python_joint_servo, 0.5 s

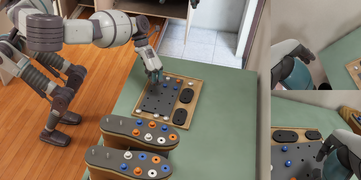R joints -21 133 52 121 68 -86 122, 710 -264 80, 1 0 -100, 65 -76 1, 9, tips 24 38 133, 26 79 135, 8 55 93. L joints 142 27 -75 100 72 -98 70, 760 -25 346, 0 0 -100, -100 0 0, 119, tips 22 14 152, 30 -130 154, 6 -130 154. Torso joints 270. Base. Camera 921 -1332 1052, -19 70 -69, 97 26 0
right.servo_j([-0.373, 2.314, 0.900, 2.112, 1.187, -1.495, 2.128])
right.gripper.move(0.009)
right.move_thumb(0.024, 0.038, 0.133)
right.move_index(0.026, 0.079, 0.135)
right.move_middle(0.008, 0.055, 0.093)
left.servo_j([2.474, 0.469, -1.314, 1.753, 1.249, -1.704, 1.218])
left.gripper.move(0.119)
left.move_thumb(0.022, 0.014, 0.152)
left.move_index(0.030, -0.130, 0.154)
left.move_middle(0.006, -0.130, 0.154)
torso.move(0.270)
base.move(0.000, 0.000, 0.000)

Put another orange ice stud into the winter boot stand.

right.servo_j([-0.445, 2.405, 0.926, 2.105, 1.182, -1.500, 2.226])
right.move_thumb(0.024, 0.037, 0.133)
right.move_index(0.026, 0.080, 0.135)
left.servo_j([2.470, 0.471, -1.315, 1.755, 1.247, -1.701, 1.219])
torso.move(0.271)
